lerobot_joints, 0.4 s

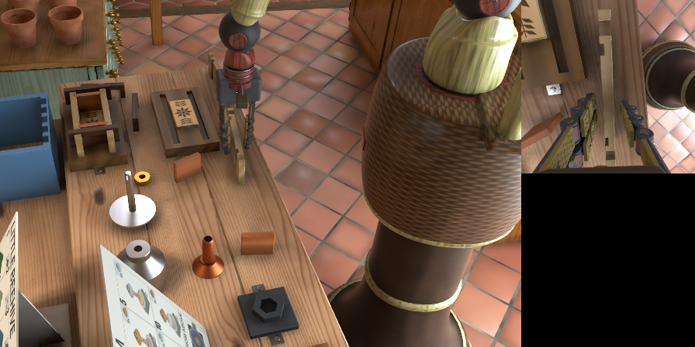R joints -3 21 45 99 0 15 77, 486 22 59, 0 0 -100, -96 -26 0, 34. Torso joints 383. Base. Camera 362 1116 941, 4 -75 -66, -99 -10 5
{"j1.pos": -2.6, "j2.pos": 20.9, "j3.pos": 45.0, "j4.pos": 98.6, "j5.pos": 0.3, "j6.pos": 15.2, "j7.pos": 77.0, "grip.pos": 26, "t1.pos": 383.1, "forward.pos": 0.0, "left.pos": 0.0, "turn_left.pos": 0.0}

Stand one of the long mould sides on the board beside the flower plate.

{"j1.pos": -2.7, "j2.pos": 20.9, "j3.pos": 44.9, "j4.pos": 98.6, "j5.pos": 0.2, "j6.pos": 15.3, "j7.pos": 77.7, "grip.pos": 0, "t1.pos": 383.1, "forward.pos": 0.0, "left.pos": 0.0, "turn_left.pos": 0.0}
